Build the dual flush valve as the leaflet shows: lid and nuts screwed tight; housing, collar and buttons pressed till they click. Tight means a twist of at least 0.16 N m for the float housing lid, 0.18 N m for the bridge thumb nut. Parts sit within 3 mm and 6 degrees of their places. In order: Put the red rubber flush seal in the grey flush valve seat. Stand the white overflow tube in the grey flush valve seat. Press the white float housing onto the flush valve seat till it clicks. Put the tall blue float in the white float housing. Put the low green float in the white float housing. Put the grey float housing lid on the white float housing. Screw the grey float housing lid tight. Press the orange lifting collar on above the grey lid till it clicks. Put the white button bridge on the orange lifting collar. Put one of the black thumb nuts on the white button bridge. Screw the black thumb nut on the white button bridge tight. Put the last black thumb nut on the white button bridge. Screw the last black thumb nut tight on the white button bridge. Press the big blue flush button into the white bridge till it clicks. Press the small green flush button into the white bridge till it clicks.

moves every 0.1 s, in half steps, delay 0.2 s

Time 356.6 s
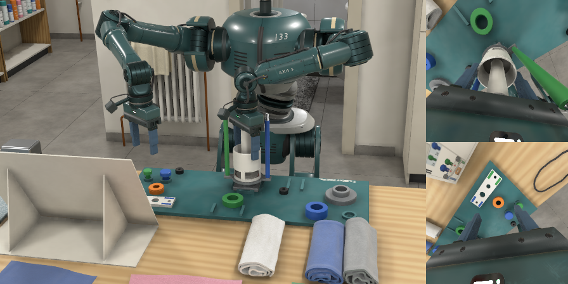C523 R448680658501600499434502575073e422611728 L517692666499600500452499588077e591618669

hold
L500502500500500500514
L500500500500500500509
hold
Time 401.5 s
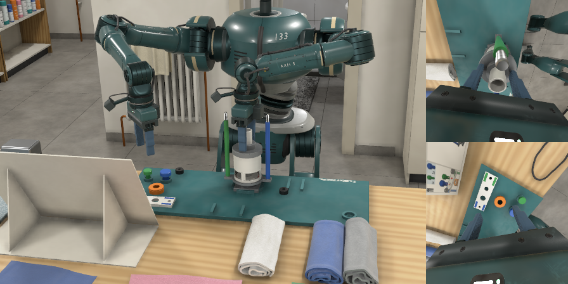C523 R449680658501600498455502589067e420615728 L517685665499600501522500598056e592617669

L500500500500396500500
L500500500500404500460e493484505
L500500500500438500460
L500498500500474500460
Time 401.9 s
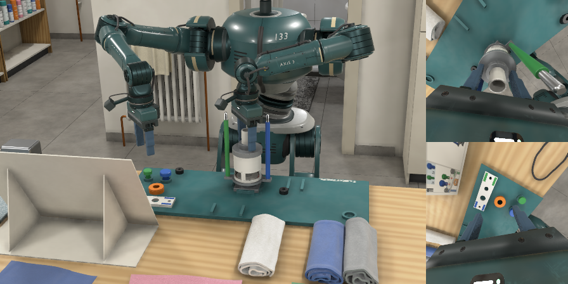C523 R449680658501600498455502589067e420615728 L517685665499600501456499590056e592614670

L500500500500494500490
L500500500500498500490
L500500500500500500490
hold
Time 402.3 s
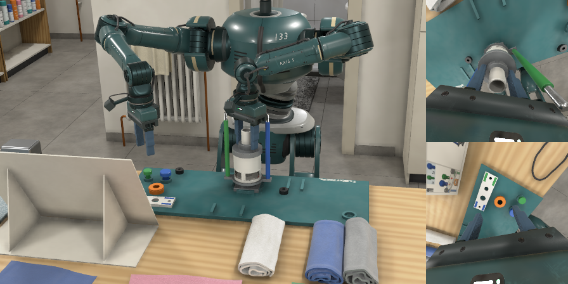C523 R449680658501600498455502589067e420615728 L517685665500600501432499574046e591613671

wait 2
L500500500500542500500
L500500500500586500500e505514496
L500500500500604500500
L500500500500604500500
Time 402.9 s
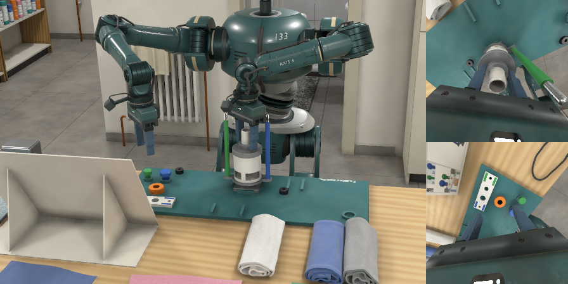C523 R449680658501600498455502589067e420615728 L517685665499600500449499586046e591613670

L501500498500602500500e500514496
L501500498498604499500
L501500498498604499500
L501500498498604499500e499512497
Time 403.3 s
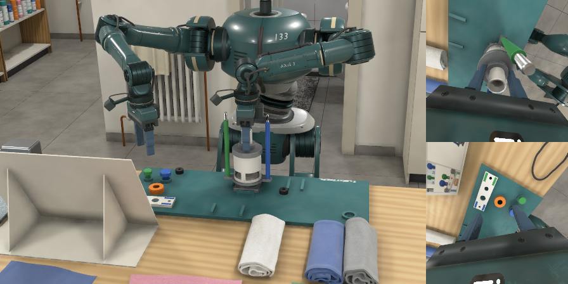C523 R449680658501600498455502589067e420615728 L517686665499600501523499597046e592617669

L501500498498604499500
L501500498498596499514
L501500498498562499510
L500500500498520499500
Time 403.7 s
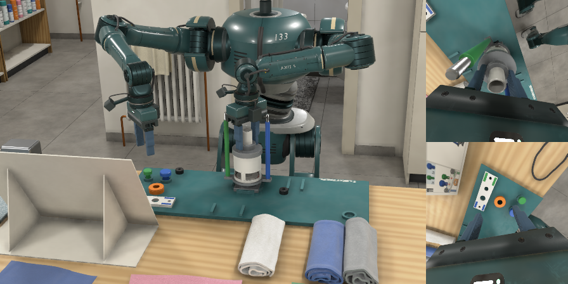C523 R449680658501600498455502589067e420615728 L517686665499600502584500554047e593620669

L499500502498464499500e496488503
L500500500500420500500
L498500499500400500500
L500500500500396500500e498484504
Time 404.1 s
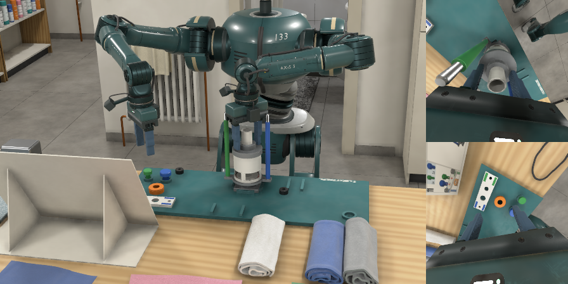C523 R449680658501600498455502589067e420615728 L517686665499600501583500555056e593621668

L500500500500396500500
L499500502502396501500e497482505
L500500500502396501500
L500498500500396500500
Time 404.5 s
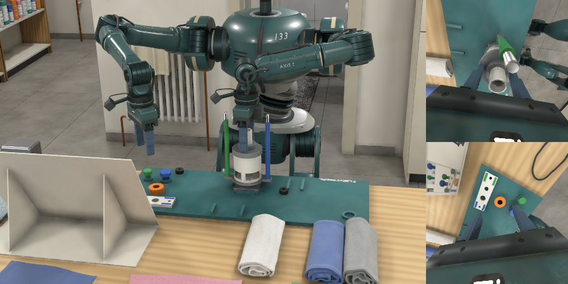C523 R449680658501600498455502589067e420615728 L517686665500600501522499598056e592618669

L500500500500396500500e495482504
L499500502500404500460
L500500500500438500460
L500500500500480500460
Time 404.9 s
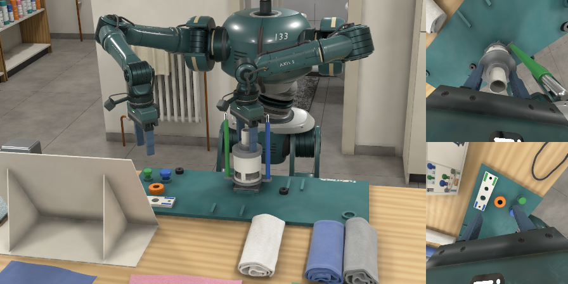C523 R449680658501600498455502589067e420615728 L517686665499600501448499586056e592615670

L500500500500536500490
L500500500500580500490e504510497
L501500498500600500490
L501500498500604500500
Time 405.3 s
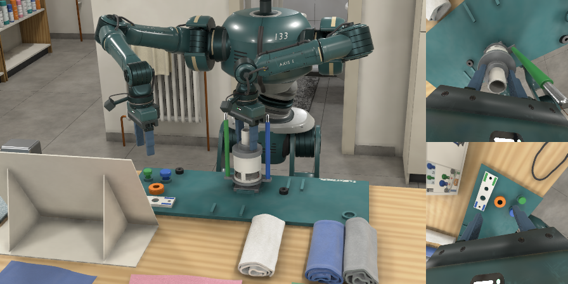C523 R449681658501600498455502589067e420615728 L517686665500600501457499590047e591615670

L501500498500604500500e505514496
L501500498498604499500
L501502498498604499500
L501502498498604499500e504512497
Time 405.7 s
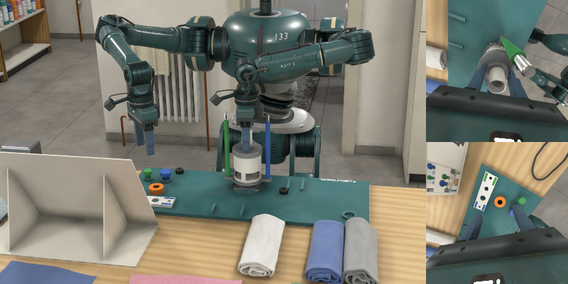C523 R449680658501600498455502589067e420615728 L517686665499600501523499597047e592617669

L501500498498604499500
L501500498498596499514
L501500498498562499509
L500502500499520502500
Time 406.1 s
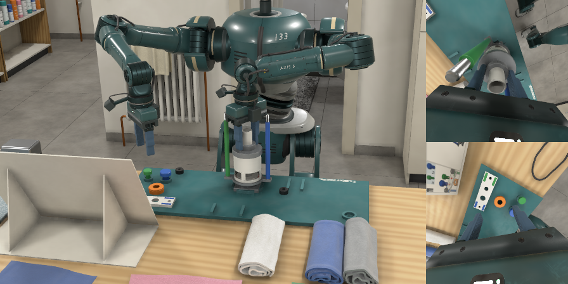C523 R449680658501600498455502589067e420615728 L517686666500600501584500554047e593621668

L500502500500464500500e499490502
L500500500500420500500
L497498501500400500500e495482504
L500500500500396500500
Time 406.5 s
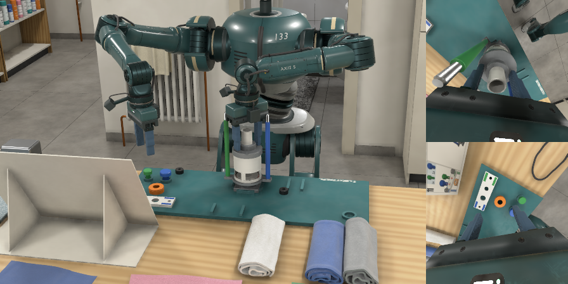C523 R449680658501600498455502589067e420615728 L517686665499600501578500563056e593620668

L500500500500396500500
L500500500502396501500e498486504
L500500500502396501500
L500500500500396500500e497480505
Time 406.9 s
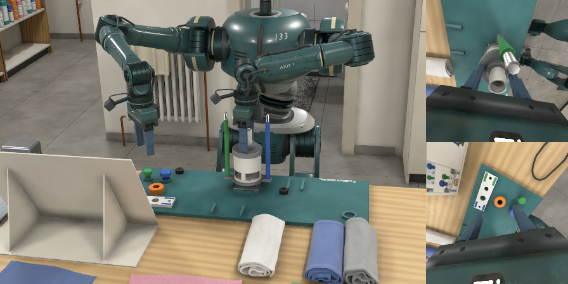C523 R449680658501600498455502589067e420615728 L517686665500600501522499598056e592618669

L499500502500396500500
L499498502500404500460
L500500500500438500460
L501500498500480500460
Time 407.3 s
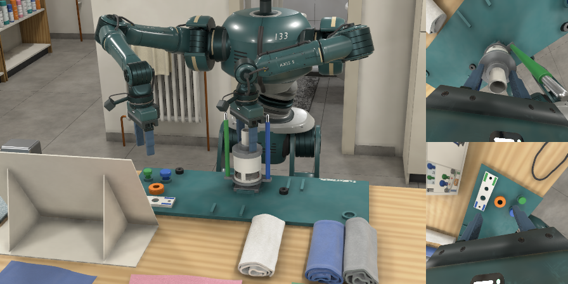C523 R449680658501600498455502589067e420615728 L517686665499600501448499586056e592615670

L500500500500536500460e502500501
L500500500500580500490
L500500500500600500490
L501500498500604500490e503516495
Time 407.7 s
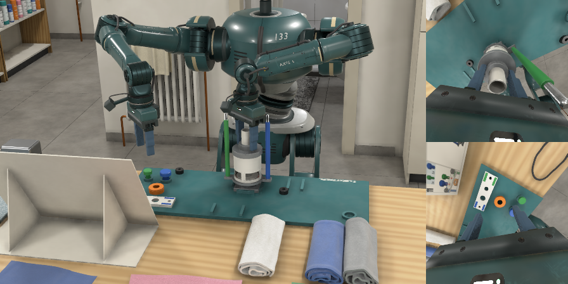C523 R449681658501600498455502589067e420615728 L517686665500600501449499586047e591614670

L501500498500604500500
L501502498498604499500
L501502498498604499500e502514496
L501502498498604499500
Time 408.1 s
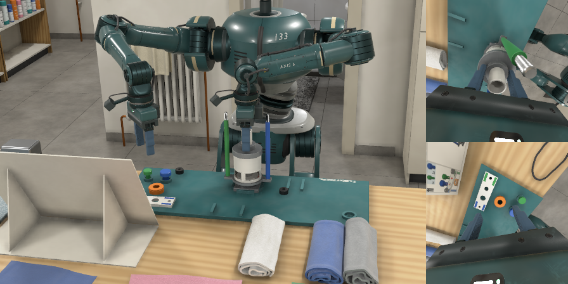C523 R449680658501600498455502589067e420615728 L517686665499600501523499597046e592618669

L501502498498604499500e501508498
L502502496498596499514
L502500496498562499509
L499500497499520502500
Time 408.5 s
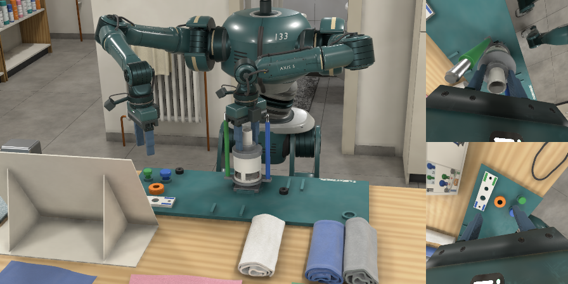C523 R449680658501600498455502589067e420615728 L517686666499600501584500554046e593621668

L499500502499464502500
L499500502500420500500e498486504
L500500500500400500500
L500500500500396500500
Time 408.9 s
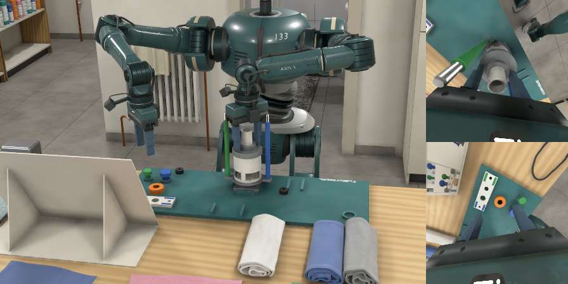C523 R449680658501600498455502589067e420615728 L517686665499600501583500555055e593622668

L499500502502396501500e498484504
L499500502502396501500
L500500500500396500500
L500500500500396500500e497482505
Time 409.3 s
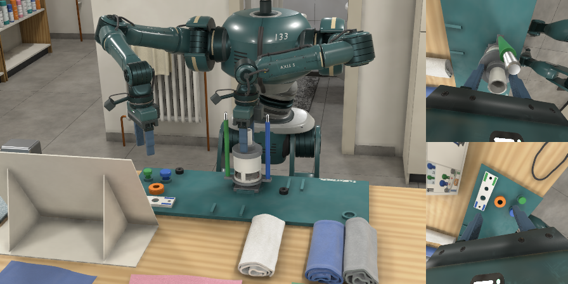C523 R449680658501600498455502589067e420615728 L517686665499600501522499598055e592618669

L500500500502396501500
L500500500502404501460
L500500500500438500460e495488504
L500500500500474500460
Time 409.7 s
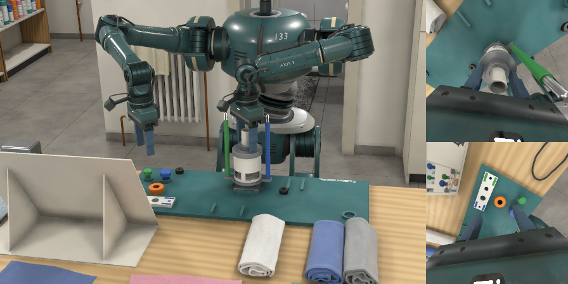C523 R449680658501600498455502589067e420615728 L517686665499600501448499585055e592615670

L500500500500494500460
L500500500500498500490
L500500500500500500490
L501500498500500500490
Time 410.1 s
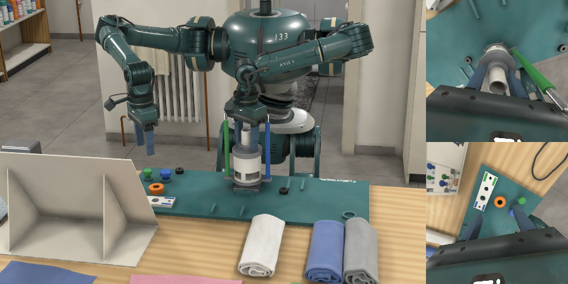C523 R449680658501600498455502589067e420615728 L517686665499600501432499573046e591614670

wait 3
L500500500
hold
hold
L500500500500544500500
L500500500500586500500e503514495
L501500498500602500500
L501500498498602499500
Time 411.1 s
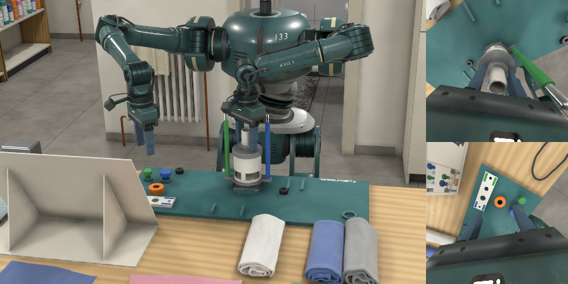C523 R449680658501600498455502589067e420615728 L517686665499600501449499586046e592614670

L501500498498604499500e502514496
L501500498498604499500
L501500498498604499500e501508498
L501500498498604499500
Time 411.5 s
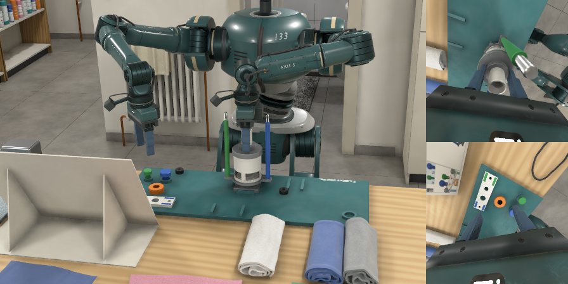C523 R449681658501600498455502589067e420615728 L517686665499600501523499597046e592618669

L501500498498604499500
L499500497498596499514e501508498
L499500497497562501510
L501500498497520501500
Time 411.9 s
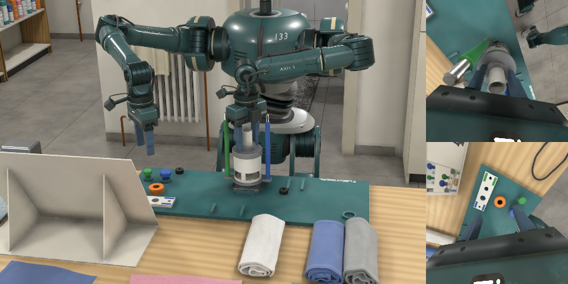C523 R449680658501600498455502589067e420615728 L517686666500600502584500554046e593621668

L500500500500466500500
L500500500500424500500
L499500502500406500500e496488503
L499500502500404500500
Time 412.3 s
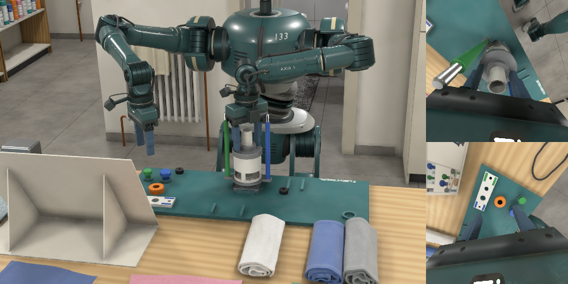C523 R449680658501600498455502589067e420615728 L517686665499600501584500555056e593621668

L500500500502402501500e498484504
L500500500502408501460
L500500500500440500460
L500500500500482500460
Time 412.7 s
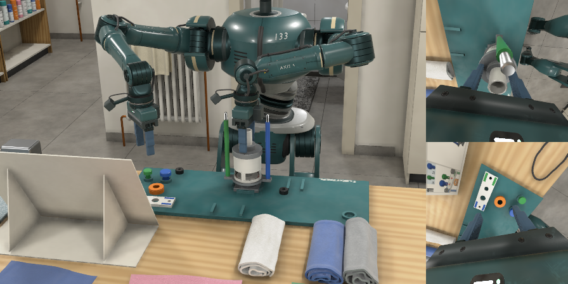C523 R449680658501600498455502589067e420615728 L517686665499600501528499596056e592619669

L500500500500534500460
L500500500500576500490e501508498
L500500500500596500490
L500500500500598500490
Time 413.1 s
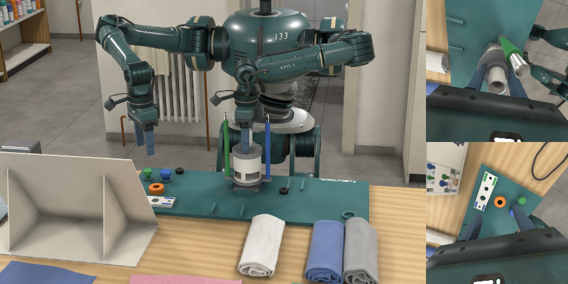C523 R449681658501600498455502589067e420615728 L517686665499600501537499593047e592619669

L501500498500598500500e501508498
L501500498498592499514
L500500500498558499509
L500500500500518500500
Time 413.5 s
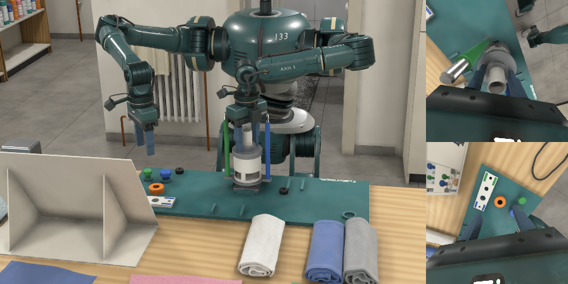C523 R449680658501600498455502589067e420615728 L517686665499600501589500547047e593621668

L500500500500466500500
L500500500500424500500
L500500500500406500500e496486503
L500500500500402500500
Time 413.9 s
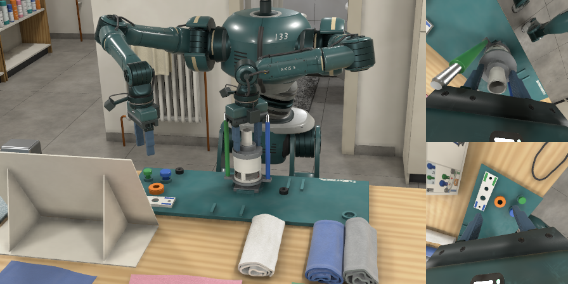C523 R449680658501600498455502589067e420615728 L517686665499600501579500561056e593621668

L500500500500402500500
L499500502500408500460e498488504
L500500500500440500460
L500500500500482500460
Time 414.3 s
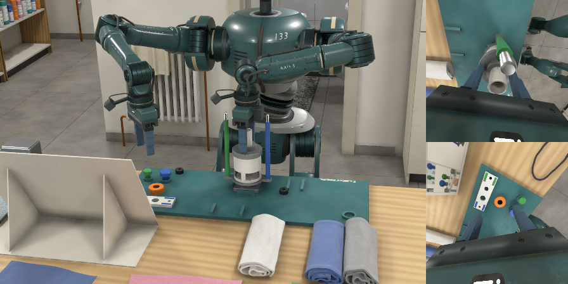C523 R449680658501600498455502589067e420615728 L517686665499600501528500596056e592619669

L498500499500534500460
L498500499500576500490e501508498
L500500500500596500490
L501500498500598500490
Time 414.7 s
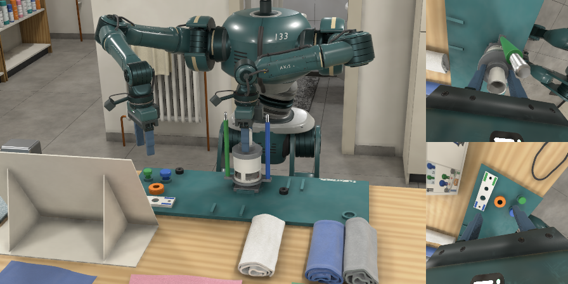C523 R449680658501600498455502589067e420615728 L517686665500600501537500593046e592619669

L501500498500598500500e504510497
L501500498500592500500
L501500498498558499500
L501500498498522499500
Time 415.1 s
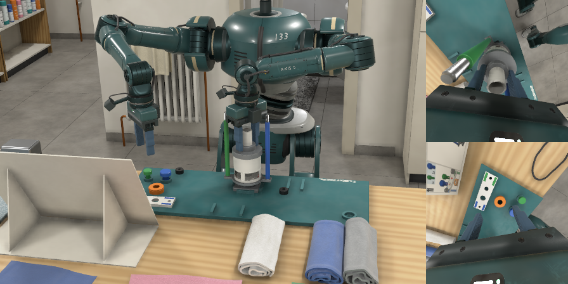C523 R449680658501600498455502589067e420615728 L517686665499600502588500547046e593622668

hold
hold
L500500500498506499514
L500500500498504499510
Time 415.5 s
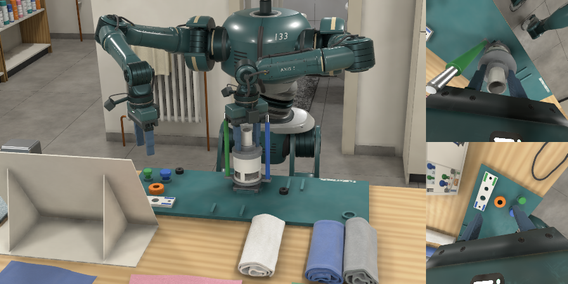C523 R449680658501600498455502589067e420615728 L517686665499600501591500540046e593622668

hold
hold
L500500500500502500500
hold
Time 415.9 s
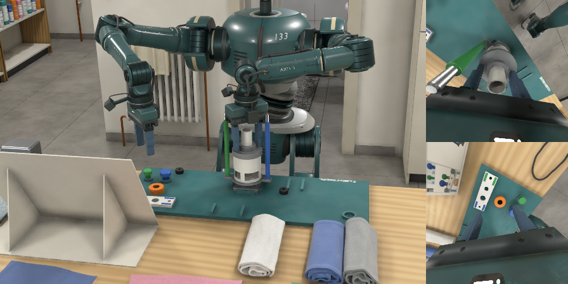C523 R449680658501600498455502589067e420615728 L517686665499600501592500539056e593622668

hold
R501518503502496501492 L500486500
R502538505502490501500 L500470500
R508556511500482500500 L500462500
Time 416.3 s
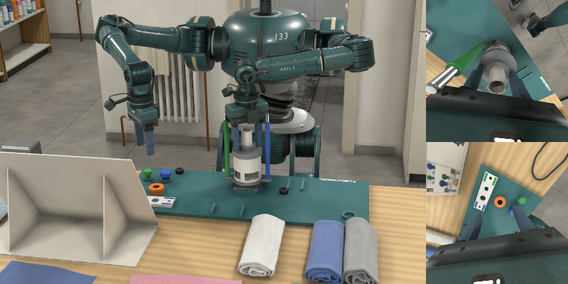C523 R449682659501600499454502589065e420615728 L517685665499600501592500538056e593622668

R513566514498476499500 L500460500
R519572515500474500500 L500450500e501472507
R520572513500476500500 L504442502e504468509
R516564508500482500500 L517446511e516472508
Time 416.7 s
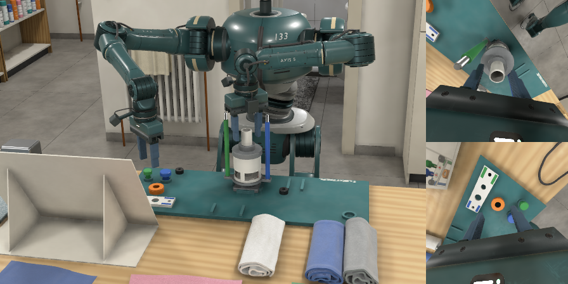C523 R451693661501600499442502582059e419619727 L517678665499600501592500538056e593619669

R507550504500490500500 L536456521e534476509
R504528502 L563470531e562482510
R502510501500498500500 L585482536e586492514
L597498526503502499500e595506516
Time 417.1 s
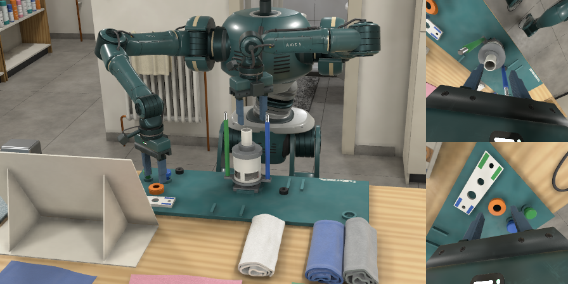C523 R453706662501600499433501575059e420624725 L523667668499600500592500538056e597613671

L600510512503506499500e597514522
L600518494501512498500e597522526
L602522479500516500500e594530532
L599524462500516500500e586534534
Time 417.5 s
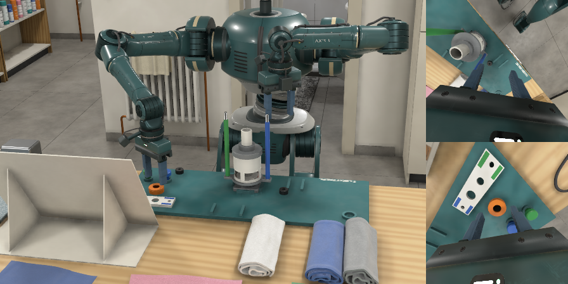C523 R454706662501600499433501574059e420625725 L543667672499600501593500536056e617613674

L594524450501518498500e574532535
L587524442501518498500e560532532
L582526435500518500500e549526531
L577528435498514499500e537526524
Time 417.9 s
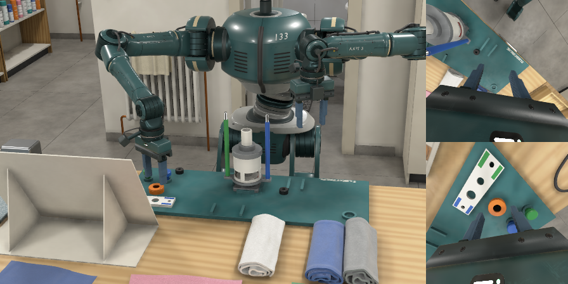C523 R454706662501600499433501574059e420625725 L566673661499600501598501522056e639622683

L568532439498510499500e530522520
L551534455498506499500
L534534470
L516522486
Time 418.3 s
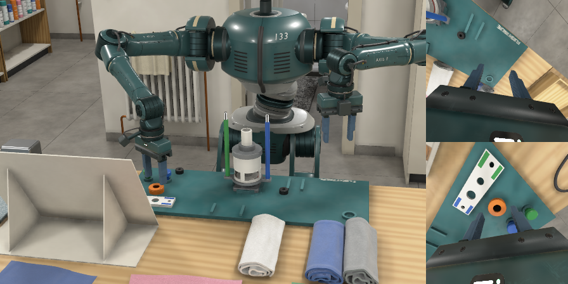C523 R454706662501600499433501574059e420625725 L580679649499600501599501514056e646626688

L506508494
hold
hold
hold
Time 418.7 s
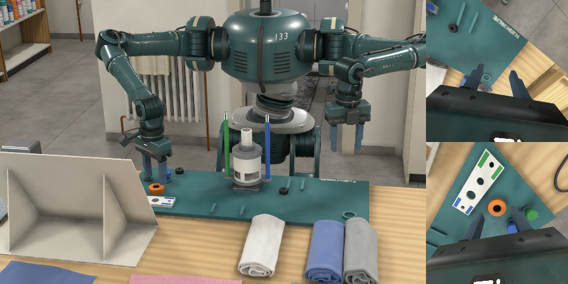C523 R454706662501600499433501574059e420625725 L582682647499600500599501513056e646628688

hold
R500514500
R498526499497500501500
R498534499
R500532500
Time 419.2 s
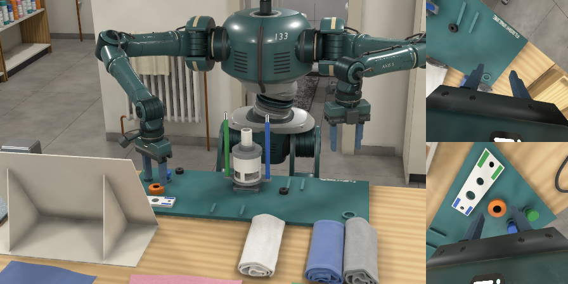C523 R454708662501600499433501574059e420626724 L582682647499600500599501514056e646628688

R500522500
R500512500
hold
hold
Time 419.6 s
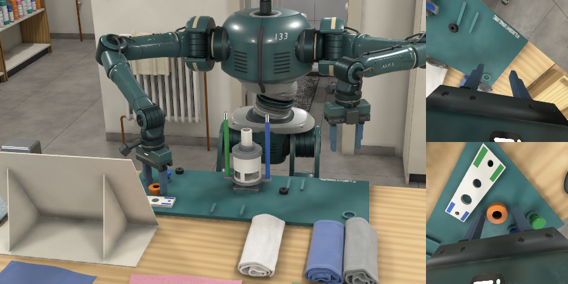C523 R453714662501600498433502574059e420629723 L582682647499600500599501513056e646628688

R500500500500500500460
R500500500500500500460
R500500500500500500460
R500500500500500500460
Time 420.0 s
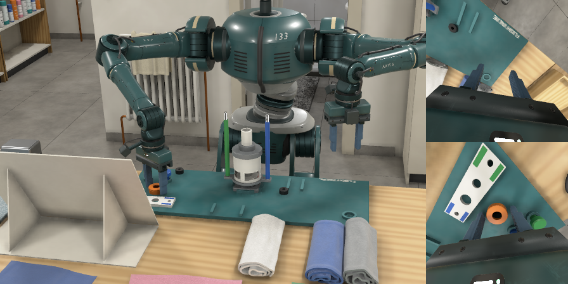C523 R453714662501600498433502574052e420629723 L582682647499600500599501514056e646628688

R500500500500500500490
R500500500500500500490
R500498500500500500490
R500488500
R500476500e501482503
R500460500
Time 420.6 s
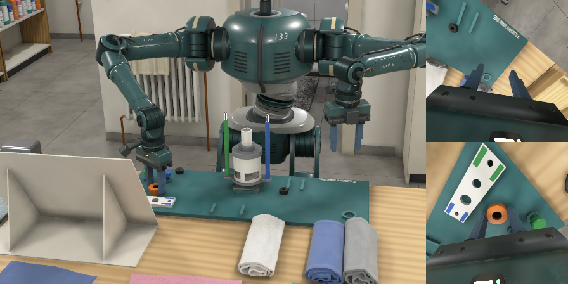C523 R453714662500600498433502574043e420628723 L582682647499600500599501514056e646628688

R500450500
R500454500
R500464500
R500482500
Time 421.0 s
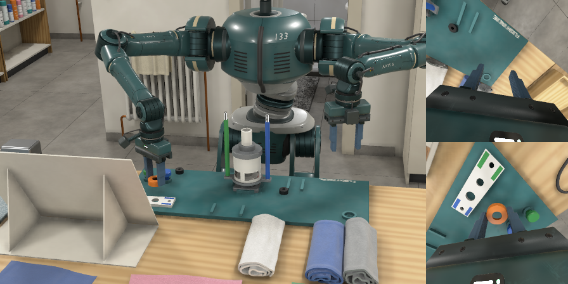C523 R453705662500600498433502574043e420624725 L582682647499600500599501514056e646628688

R500494500
hold
hold
R504480502
R512458504501500498500
